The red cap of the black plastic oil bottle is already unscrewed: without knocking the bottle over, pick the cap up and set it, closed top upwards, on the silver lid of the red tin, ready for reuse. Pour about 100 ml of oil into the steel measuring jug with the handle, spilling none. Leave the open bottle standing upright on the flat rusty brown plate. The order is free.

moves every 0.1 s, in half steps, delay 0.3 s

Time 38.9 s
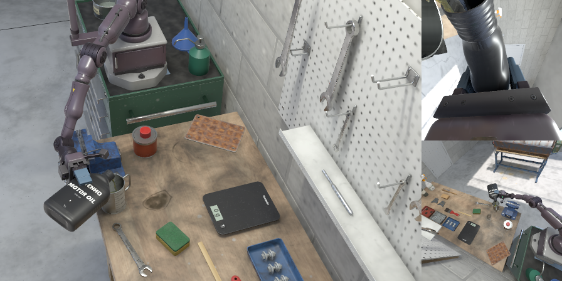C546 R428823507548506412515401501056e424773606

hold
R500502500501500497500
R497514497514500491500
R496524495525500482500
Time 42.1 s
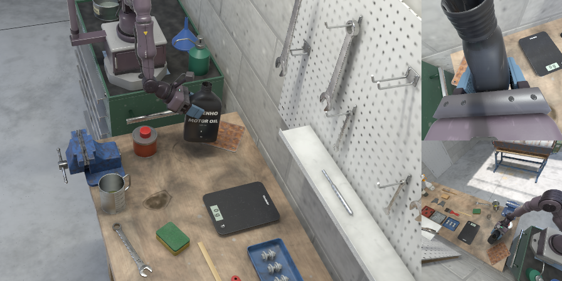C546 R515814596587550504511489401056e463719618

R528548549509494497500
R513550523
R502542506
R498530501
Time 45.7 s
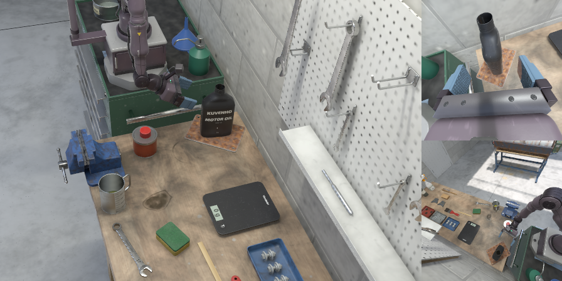C546 R504814610588545516518500402094e458718618

hold
hold
hold
hold
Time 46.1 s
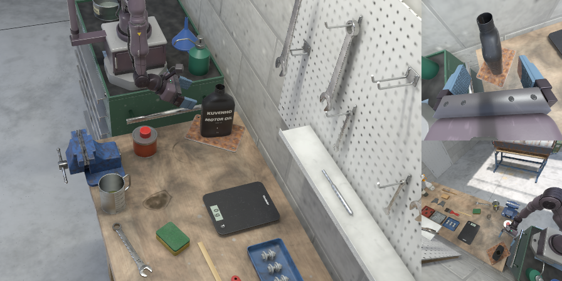C546 R504814610588545516518500402094e458718618

hold
hold
hold
hold
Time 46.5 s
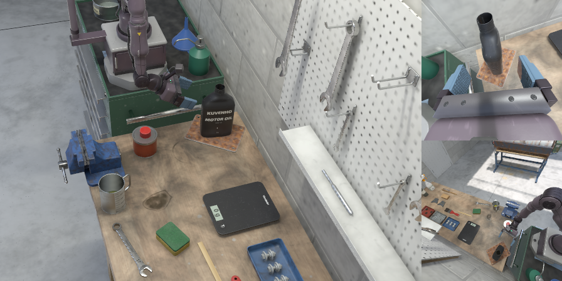C546 R504814610588545516518500402094e458718618

done
